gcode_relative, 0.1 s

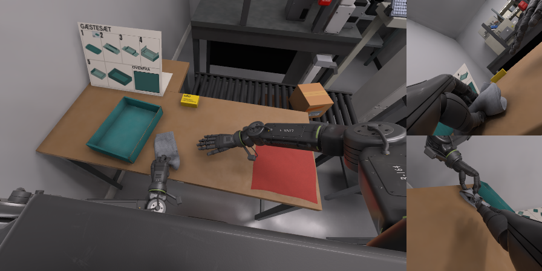R 437 -5 816, -2 24 -97, -6 97 24, 25, tips 47 87 63, 22 121 81, 3 129 86, -15 122 81, -34 104 70. L 361 195 817, 71 10 -70, -69 -10 -72, 7, tips 15 -30 104, 20 -50 106, 4 -49 105, -11 -48 104, -24 -45 92. Base. Head 8 59. Camera 119 10 1472, 51 7 -86, 14 -99 0

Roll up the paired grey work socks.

T1 G91 G1 X0.0 Y0.0 Z0.0 A0.0 B0.0 C0.0 S24.6
T2 G91 G1 X0.0 Y0.0 Z0.0 A0.0 B0.0 C0.0 S0.0
T2 M100 (thumb) 0.1 1.2 0.8
